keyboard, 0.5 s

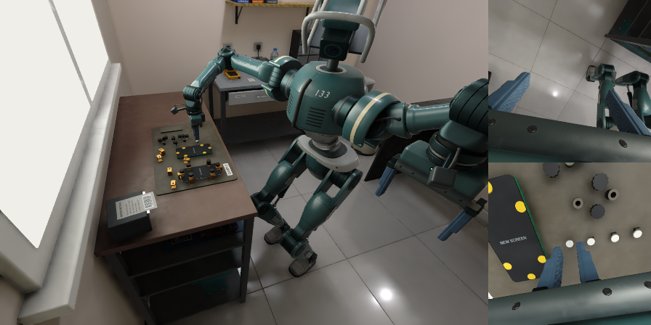R -204 603 952, 0 100 0, -33 0 94, 21. L 328 331 288, 0 100 0, -54 0 84, 110. Base. Camera 649, 2 62 78, 100 -4 0

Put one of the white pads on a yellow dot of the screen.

R> f16
